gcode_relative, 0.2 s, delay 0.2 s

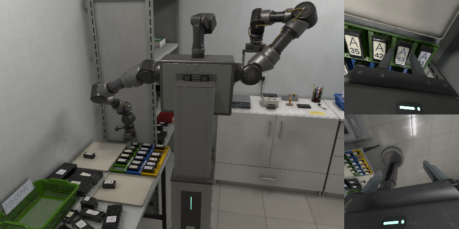R 339 -307 1389, 0 0 -100, 0 -100 0, 110. L 311 472 801, 0 0 -100, 100 -4 0, 46. Base. Camera -1336 -99 1729, 91 15 -37, 16 -99 -1

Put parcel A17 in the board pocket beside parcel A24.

T2 G91 G1 X-18.0 Y38.9 Z9.3 A0.1 B0.0 C9.7 S86.3
